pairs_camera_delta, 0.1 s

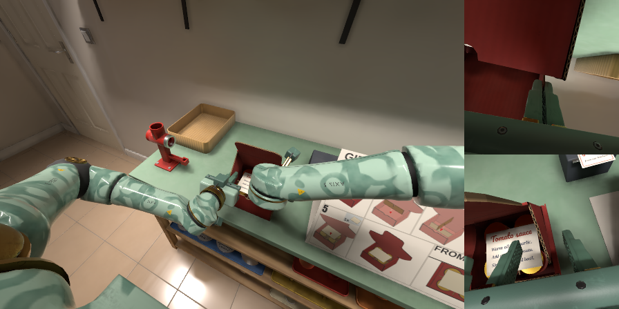R 131 89 548, 28 14 95, 90 31 -31, 58. L 4 69 615, 41 -36 83, -90 -29 32, 2. Base. Head 25 43. Camera 580, 0 -74 -68

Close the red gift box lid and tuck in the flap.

R: position x=-4 y=-2 z=-12 | L: position x=+1 y=+0 z=+0 rotation rx=+0.0 ry=+0.4 rz=+0.0 grip=-2 | base forward=+0 left=+0 turn_left=+0.0
